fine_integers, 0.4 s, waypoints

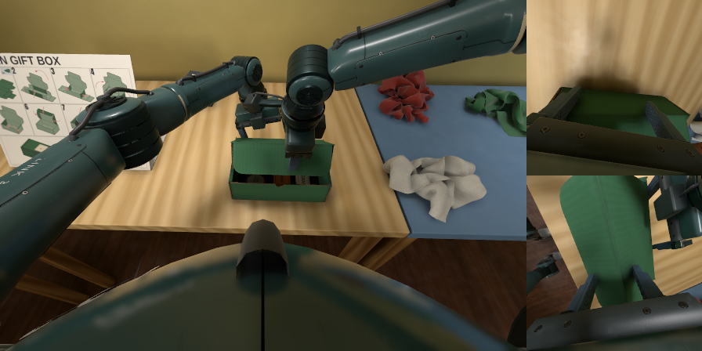R 457 -66 160, 26 -1 -97, 97 -4 26, 62. L 600 -12 63, -1 -25 -97, -5 -97 25, 110. Base. Head 0 52. Camera 104 0 526, 62 0 -79, 0 -100 0
45717,-6583,16004,21263,20327,2673,6231,59966,-1226,6271,28911,-737,-102,11000,0,0,0,-12,9077

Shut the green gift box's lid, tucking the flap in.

46676,-6595,12036,20586,19663,3769,6218,59949,-1241,6257,28914,-784,-127,11000,-5,8,-2,-3,9057
